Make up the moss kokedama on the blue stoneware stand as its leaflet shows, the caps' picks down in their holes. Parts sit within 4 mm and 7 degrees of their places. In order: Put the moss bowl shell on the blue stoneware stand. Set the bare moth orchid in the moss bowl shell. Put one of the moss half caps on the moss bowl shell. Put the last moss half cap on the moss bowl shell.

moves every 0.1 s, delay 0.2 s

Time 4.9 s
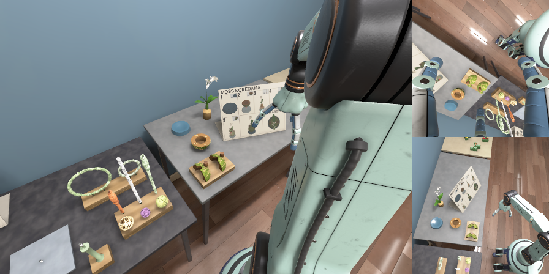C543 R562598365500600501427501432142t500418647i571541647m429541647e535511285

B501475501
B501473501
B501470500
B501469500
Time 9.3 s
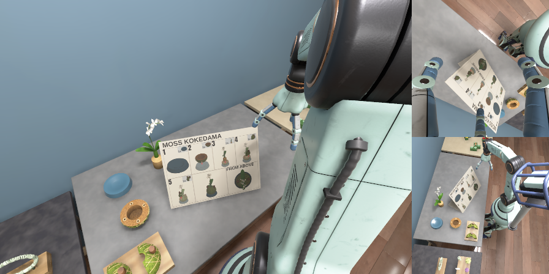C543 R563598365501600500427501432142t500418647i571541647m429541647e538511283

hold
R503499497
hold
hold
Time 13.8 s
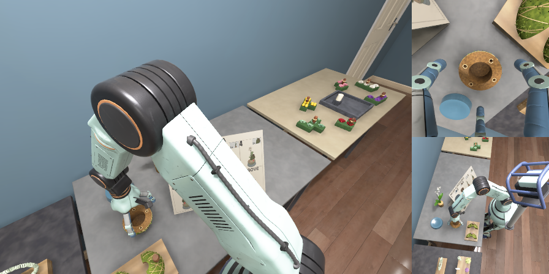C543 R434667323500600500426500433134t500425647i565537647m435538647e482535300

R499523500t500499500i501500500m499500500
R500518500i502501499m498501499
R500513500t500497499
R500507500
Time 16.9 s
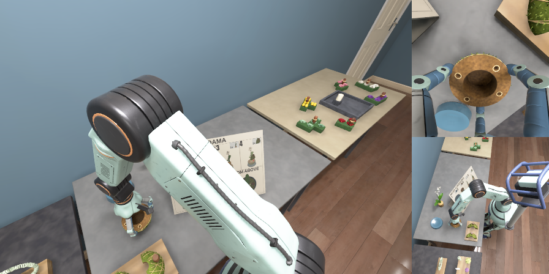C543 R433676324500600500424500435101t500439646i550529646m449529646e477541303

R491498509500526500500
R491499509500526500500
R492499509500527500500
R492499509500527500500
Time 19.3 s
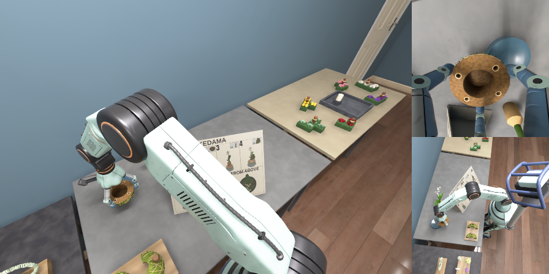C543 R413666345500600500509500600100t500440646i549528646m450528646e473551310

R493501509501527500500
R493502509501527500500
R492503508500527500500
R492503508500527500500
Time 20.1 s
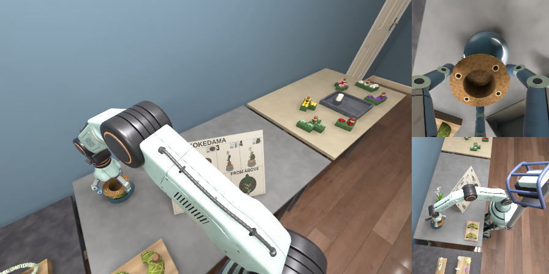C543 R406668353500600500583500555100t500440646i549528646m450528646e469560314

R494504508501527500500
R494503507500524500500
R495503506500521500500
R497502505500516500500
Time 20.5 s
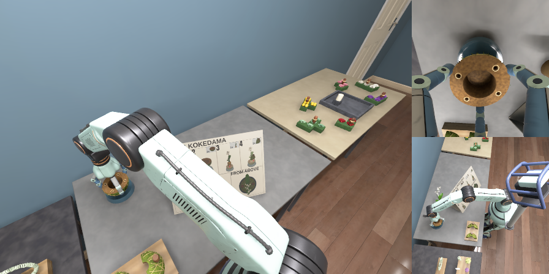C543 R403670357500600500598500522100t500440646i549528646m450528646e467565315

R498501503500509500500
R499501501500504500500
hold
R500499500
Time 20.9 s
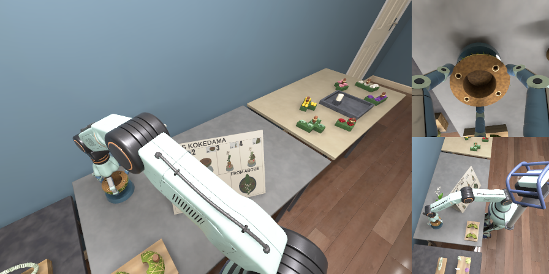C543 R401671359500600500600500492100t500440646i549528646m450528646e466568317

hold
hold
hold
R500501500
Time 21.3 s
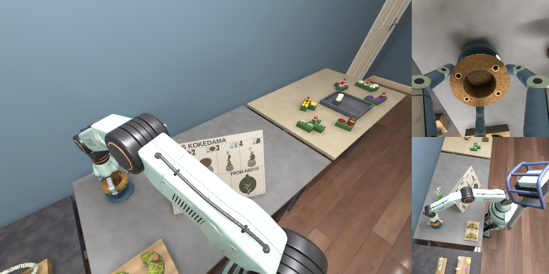C543 R401671359500600500600500491100t500440646i549528646m450528646e466569317

R499502501
R499503501
R499503501
R499503500
R499503500
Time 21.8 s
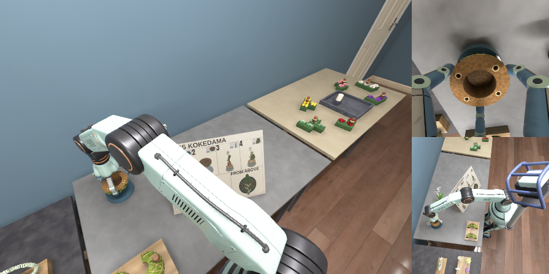C543 R401672360500600500600500491100t500440646i549528646m450528646e466569317

R500504500
R500504500
R500504500
R500504500
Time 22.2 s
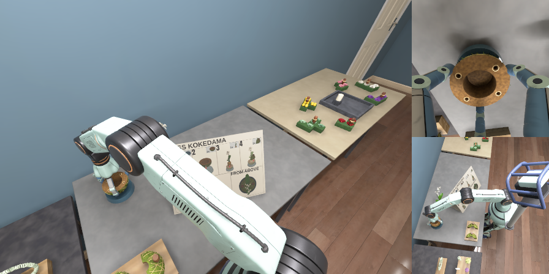C543 R401674360500600500600500491100t500440646i549528646m450528646e465571317

R500504500
R500503500
R500503500
R500503500
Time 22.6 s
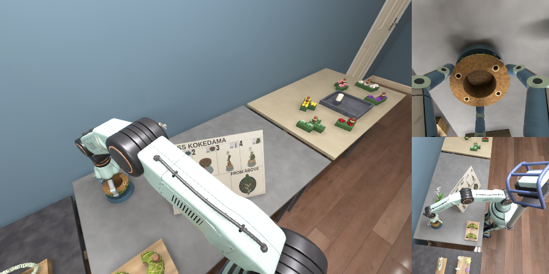C543 R401675360500600500600500491100t500440646i549528646m450528646e465572317

R500502500
R500502500
Ri495496501m506498501
R500500500
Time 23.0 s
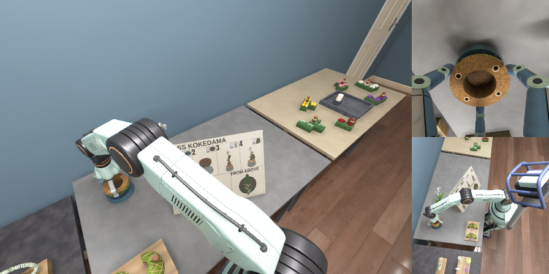C543 R400676360500600500600500491100t500440646i549528646m450528646e465573318

hold
R500500500
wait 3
Ri496498500m504498500
Rt500501500i499499500m501499500
Rt500499500i501501500m499501500
Rt500497500i503502500m497502500
Rt500495500i504502500m496503500
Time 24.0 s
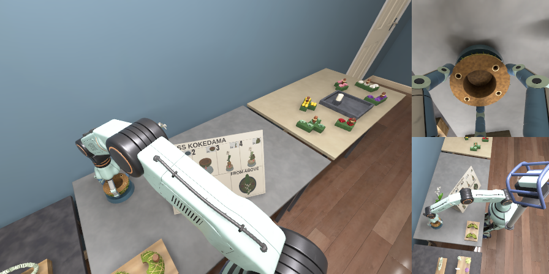C543 R401676360500600500600500491100t500440646i550528647m450529647e465572318

Rt500489500i510506500m490506500
Rt500492500i509506500
hold
hold
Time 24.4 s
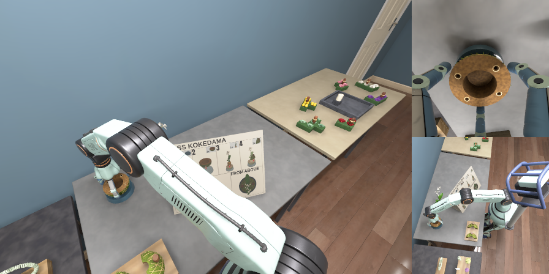C543 R401676360500600500600500491118t500431646i558532647m442534647e465573318

hold
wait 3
R500496500
R500490500
R500483500
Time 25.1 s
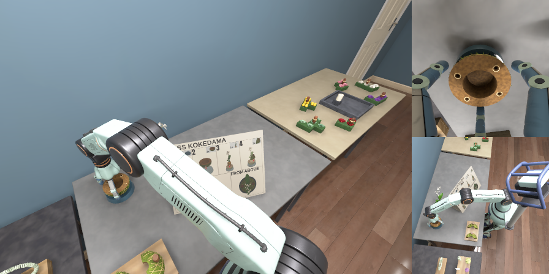C543 R401676360500600500600500491125t500429646i561535647m439535647e465573318

R500478500
R500478500
R500481500
R500487500
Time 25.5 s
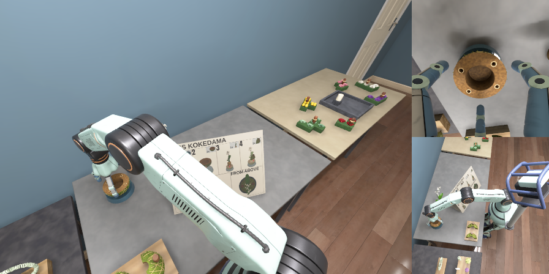C543 R401669360500600500600500491125t500429646i561535647m439535647e466568317

R500493500
hold
hold
hold
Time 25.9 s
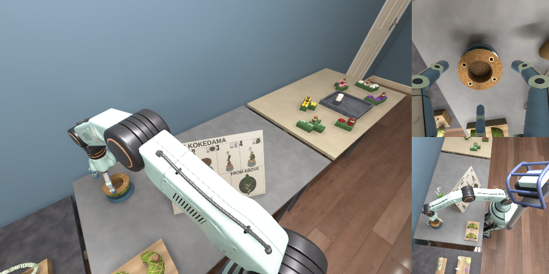C543 R401664360500600500600500491125t500429646i561535647m439535647e467565316

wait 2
R505493500498504502500t500514500i491495499m509494499
R512484501495508505500
R521473502492513508500i490495500m510494500
R528464502490517509500t500504500i489494500m511494500
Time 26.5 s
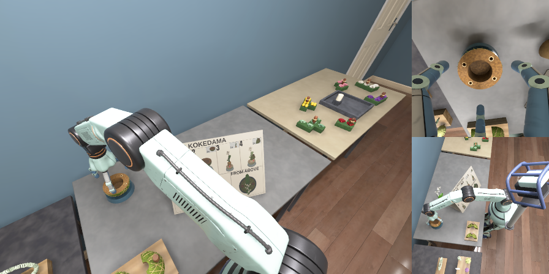C543 R401662360499600499599501489119t500433647i559534647m441534647e468564316

R535457506490519511500t500502500i489494500m511494500
R539455510491518511500t500504500i490494500m511494500
R543454514492517511500t500507500i490494500m511494500
R544456517494517511500t500509500i490494500m510494500
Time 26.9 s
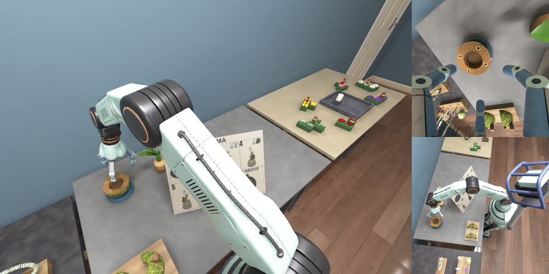C543 R412648361484598488593511465091t500443646i545526646m455526646e482547318

R545460521495517511500t500509500i490494500m510494500
R546463524496518512500t500512500i490495500m509495500
R546468528496519513500t500512500i496498500m504498500
R546473531497519514500t500512500i496498500m503498500
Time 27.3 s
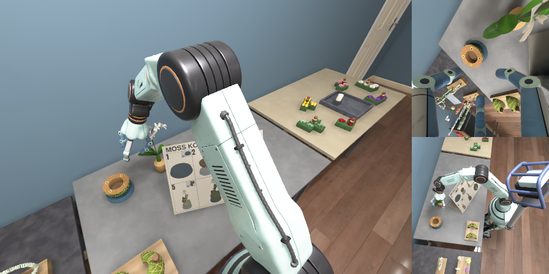C543 R431629369463592486578522441066t500453646i533519647m467519647e501531315

R545485535497518514500t500501500i496498499m504498499
R545498538498515512500t500501499i493496498m507496498
R541516536499510509500t500501500i499499500m501499500
R537530533499505506500t500506499i498498499m502499499
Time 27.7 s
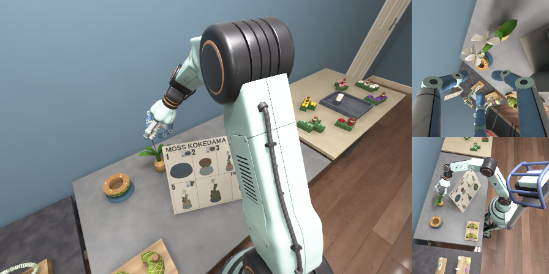C543 R450617383442581495552532421048t500466646i527516646m473516646e515525315

R531543526499500503500t500503500i503501501m497502501
R526552519499496500500t500501500i499500500m501500500
R521557511498495499500t500500501i503502501m497502501
R518558506497495498500i502501501m498501501
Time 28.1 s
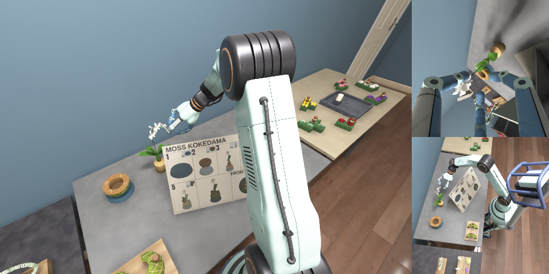C543 R465626396434575499541535416042t500468646i524514645m476514645e521533327

R511553500496496498500
R503546497496497498500
R493533495498498498500
R485520494
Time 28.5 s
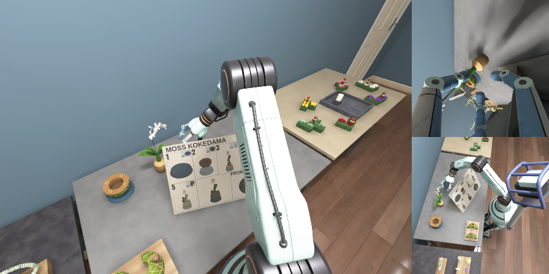C543 R474653400436576489549530418046t500469647i527515647m474515647e522548342

R486509495500500499500
R491504497
R495501499500500500500
hold
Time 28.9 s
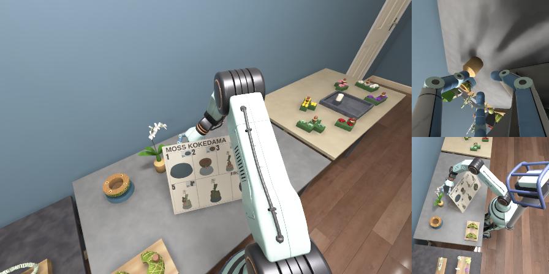C543 R470663398437577487551527418046t500469647i527515647m473515647e519554345

hold
hold
hold
R495501499
R489502497500501500500
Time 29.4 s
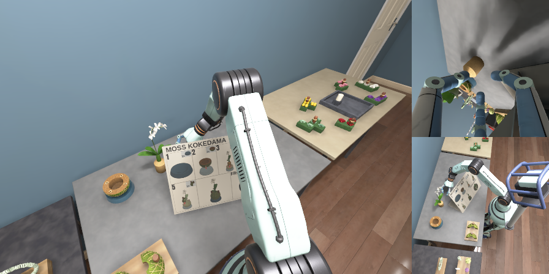C543 R468664398438577486551527418046t500469647i527515647m473515647e518554345

R481503494
R475503493500501500500
R471504493
R470505494500501500500
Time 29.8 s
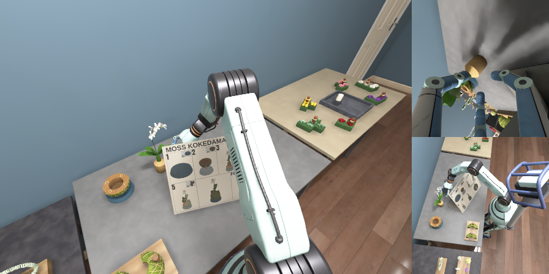C543 R464665396437577487550527418046t500469647i527515647m473515647e516554344

R473505495
R476504495
R481503496
R486503497
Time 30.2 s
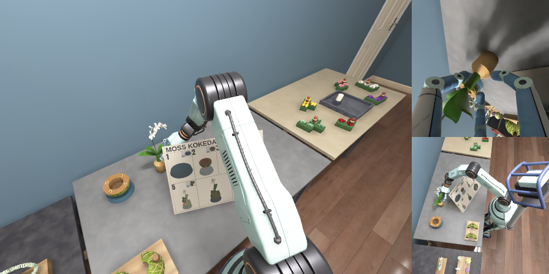C543 R450667393437577488549527417046t500469647i527515647m473515647e509556343

R491502498
R496501500
R498500500
hold
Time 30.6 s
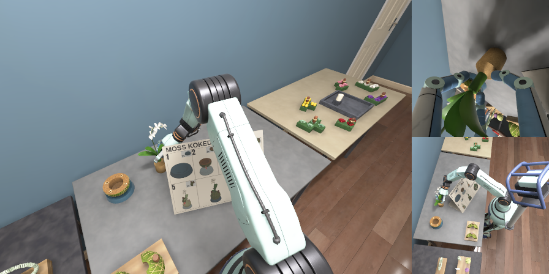C543 R445668392437577488549527417046t500469647i527515647m473515647e505557343

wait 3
Rt500505500i495498500m505497500
hold
Rt500505500i495497500m505497500
Rt500505500i495497500m505497500
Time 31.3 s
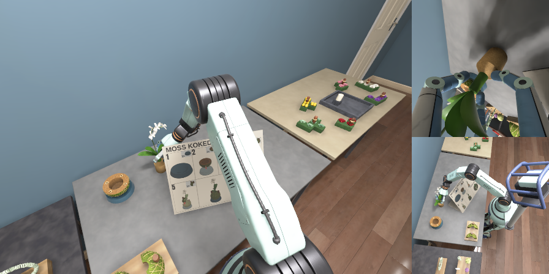C543 R444668392437577488549527417045t500469647i527515647m473515647e505557342

Rt500505500i495497500m505497500
Rt500505500i495497500m505497500
Rt500505500i495497500m505497500
Rt500505500i495497500m505497500
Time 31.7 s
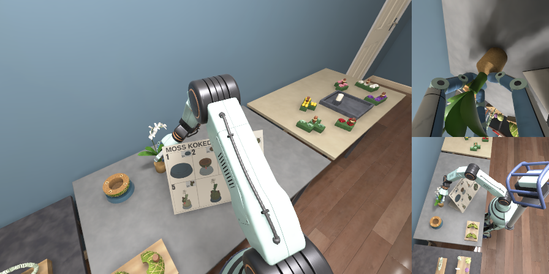C543 R444668392437577488549527417029t500477647i520511647m481511647e505557342

Rt500501500i495497500m505497500
Rt500502499i498499499m502499499
Rt500506497i494496496m506497496
Rt500508497i492496496m507496496
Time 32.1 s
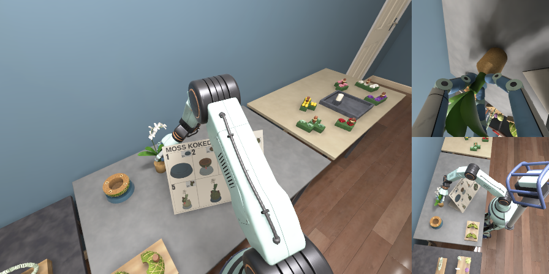C543 R444668392437577488549527417020t500480647i516509648m485509648e505557342

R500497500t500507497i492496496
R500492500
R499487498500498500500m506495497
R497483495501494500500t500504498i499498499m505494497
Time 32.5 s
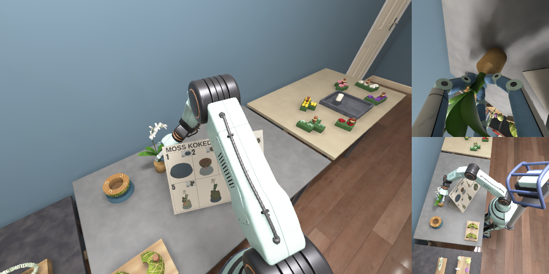C543 R444667392437577488549527417018t500482647i514509647m486509647e505557342

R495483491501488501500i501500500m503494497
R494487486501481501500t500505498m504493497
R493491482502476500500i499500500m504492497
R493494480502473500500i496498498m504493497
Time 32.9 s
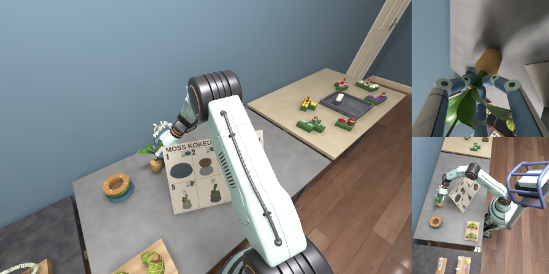C543 R443662390438577485554528421014t500482646i511506645m487509646e505554340

R493495479502472500500
R494495479502472500500i498499499m504493497
R495494480501472500500
R495494481501471500500
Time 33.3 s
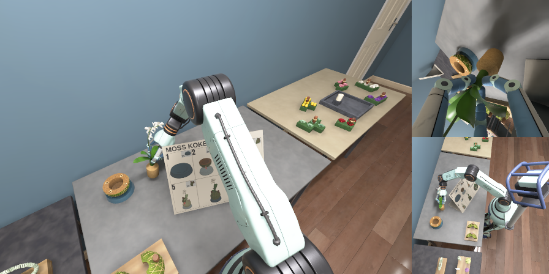C543 R440658380449578463582530451014t500482646i510506644m487509646e501556340

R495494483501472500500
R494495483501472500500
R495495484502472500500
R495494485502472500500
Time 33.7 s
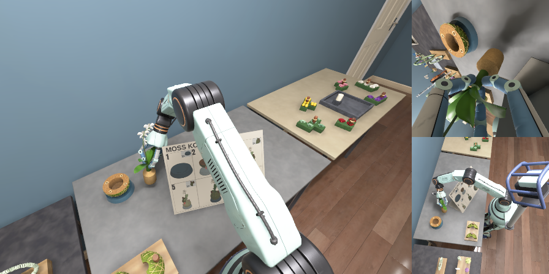C543 R439656371469579447595530491014t500482646i510506644m487508646e495561339

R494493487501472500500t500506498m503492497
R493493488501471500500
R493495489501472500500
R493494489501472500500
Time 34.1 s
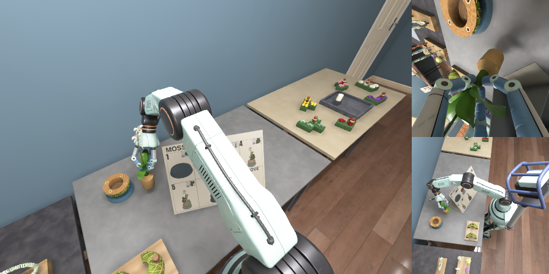C543 R437653365494581441590530532014t500482646i510506644m487508646e487566337

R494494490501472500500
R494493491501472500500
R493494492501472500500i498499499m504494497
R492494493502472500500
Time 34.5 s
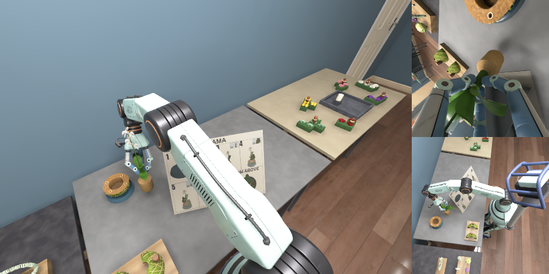C543 R435650360519582446568529567014t500482647i510506644m486508646e479571333

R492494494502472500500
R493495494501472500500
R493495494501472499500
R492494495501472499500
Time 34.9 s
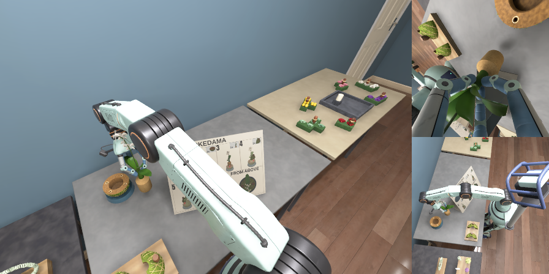C543 R433648357539583460534527590013t500482647i509506644m486508646e472573327

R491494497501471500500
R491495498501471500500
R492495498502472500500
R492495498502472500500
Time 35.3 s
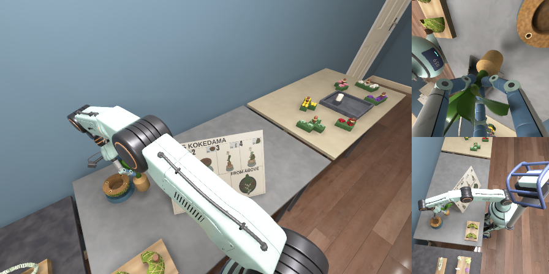C543 R430646356551583478498526596013t500482647i509506644m486508646e466572319

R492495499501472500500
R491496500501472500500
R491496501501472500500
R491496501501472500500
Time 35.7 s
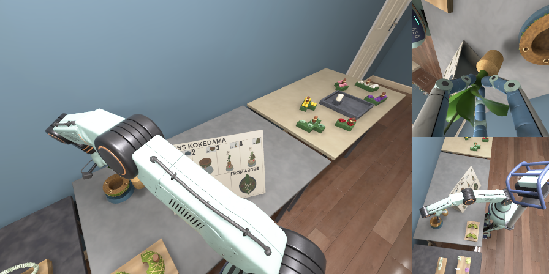C543 R426644356555583506453524585013t500482647i509506644m486508646e464565311

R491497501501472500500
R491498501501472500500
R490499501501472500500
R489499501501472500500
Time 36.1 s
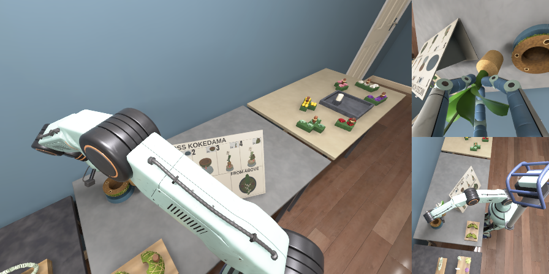C543 R422642357547583530422524558013t500482647i509506644m486508646e465557305

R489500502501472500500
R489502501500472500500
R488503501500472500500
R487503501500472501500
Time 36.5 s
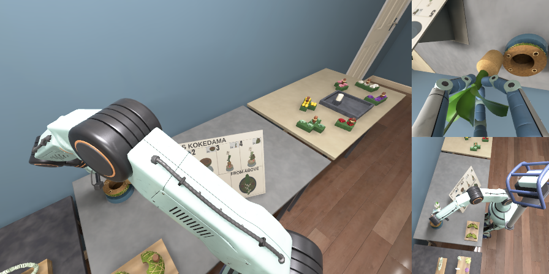C543 R417642358533582546406524525013t500482647i509506644m486508646e468549300

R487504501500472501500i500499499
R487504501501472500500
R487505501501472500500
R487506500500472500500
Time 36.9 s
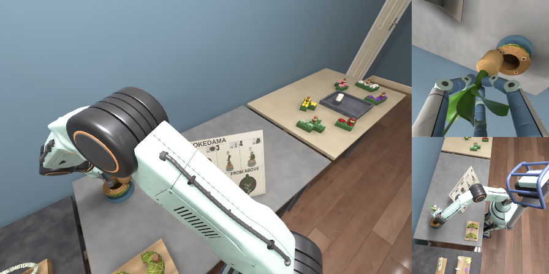C543 R410644359508582556405524478013t500482647i509505644m486508646e472543298

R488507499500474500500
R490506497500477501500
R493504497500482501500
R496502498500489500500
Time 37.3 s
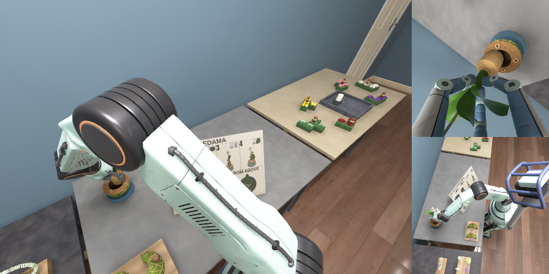C543 R404647359485582556423525442013t500482647i509505643m486508646e475540298

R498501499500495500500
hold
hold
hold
